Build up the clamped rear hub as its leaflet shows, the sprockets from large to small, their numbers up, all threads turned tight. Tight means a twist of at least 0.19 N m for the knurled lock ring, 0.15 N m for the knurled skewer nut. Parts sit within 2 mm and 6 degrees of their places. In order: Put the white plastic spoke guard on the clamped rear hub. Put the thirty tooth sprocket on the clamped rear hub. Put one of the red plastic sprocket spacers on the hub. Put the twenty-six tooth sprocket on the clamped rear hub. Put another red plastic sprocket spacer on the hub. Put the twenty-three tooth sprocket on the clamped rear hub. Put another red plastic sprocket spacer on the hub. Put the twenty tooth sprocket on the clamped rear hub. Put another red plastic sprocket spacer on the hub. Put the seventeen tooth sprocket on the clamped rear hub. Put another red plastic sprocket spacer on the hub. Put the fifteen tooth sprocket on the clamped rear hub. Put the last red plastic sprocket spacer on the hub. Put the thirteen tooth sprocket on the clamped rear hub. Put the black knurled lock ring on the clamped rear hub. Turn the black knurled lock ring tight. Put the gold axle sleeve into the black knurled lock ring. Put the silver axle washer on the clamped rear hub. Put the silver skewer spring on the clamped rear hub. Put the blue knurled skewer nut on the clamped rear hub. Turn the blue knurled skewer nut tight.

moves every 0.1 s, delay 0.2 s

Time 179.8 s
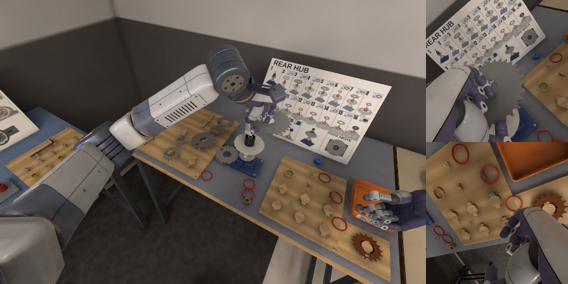C545 R589613309405525517527595512029t517517607i516577607m506544574r490540566l479539559e638557215 L532590353510599493428502431024t517480606i516426608m506456569r490459562l478461556e438582329 E513545

L526521467500508499500
R500500501500500500500 L524528470500508500500
L520534473500508500500
L518537476500507500500e507518491
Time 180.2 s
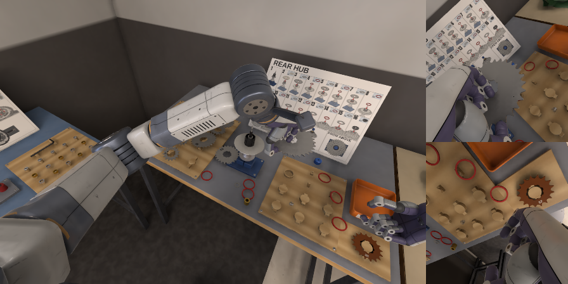C545 R589614304407521530519598493029t517517607i516577607m506544574r490540566l479539559e638556211 L544593338510599492421503439024t517480606i516426608m506456569r490459562l478461556e447586328 E513545

L516539478500507500500e505518490
L516540479500507499500e505519489
L517540478500507499500
L517540478500507499500
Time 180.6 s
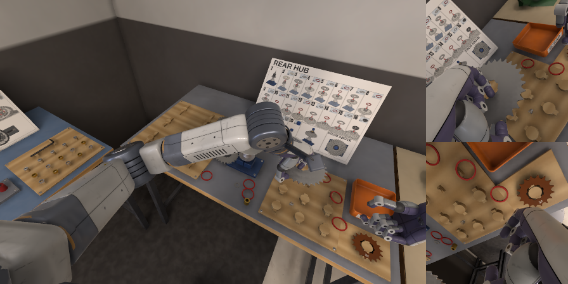C545 R589614304407521530519598493029t517517607i516577607m506544574r490540566l479539559e638556211 L552609326508599491414502449024t517480606i516426608m506456569r490459562l478461556e450593324 E513545

L516539478500507500500
L516540478500507500500
L516540478500507499500
L515538481500507499500
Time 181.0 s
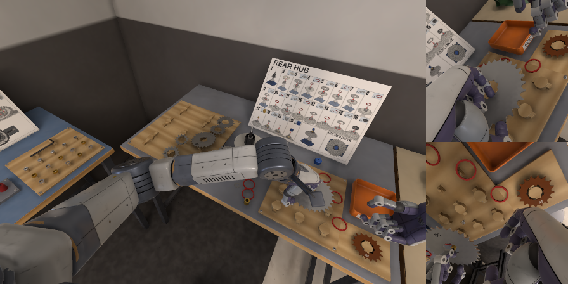C545 R589614304407521530519598493029t517517607i516577607m506544574r490540566l479539559e638556211 L558624318508599490410503456024t517480606i516426608m506456569r490459562l478461556e453601319 E513545

L511529486500505500500
L506519493
L502513497
L500514499
